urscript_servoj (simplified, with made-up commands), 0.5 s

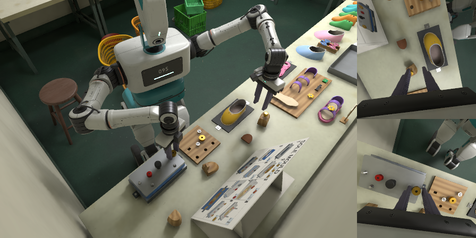R joints 106 31 -92 95 -75 95 -142, 462 -125 83, 0 0 -100, -44 90 0, 37. L joints -40 130 48 93 119 -89 127, 460 330 133, 0 1 -100, -99 -10 0, 40. Torso joints 208. Base. Camera 954 -328 954, -57 28 -77, 48 88 -4
right: servoj([1.8541, 0.5458, -1.6027, 1.6554, -1.3176, 1.6622, -2.4836])
right: rq_move(181)
left: servoj([-0.6906, 2.2652, 0.8408, 1.6280, 2.0813, -1.5598, 2.2203])
left: rq_move(175)
set_torso([0.208])
set_base([0.000, 0.000, 0.0000])

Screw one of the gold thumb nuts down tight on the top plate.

right: servoj([1.8653, 0.5425, -1.6189, 1.6541, -1.3106, 1.6553, -2.4023])
right: rq_move(255)
left: servoj([-0.6911, 2.2645, 0.8404, 1.6289, 2.0807, -1.5590, 2.2205])
set_base([0.000, 0.000, 0.0002])
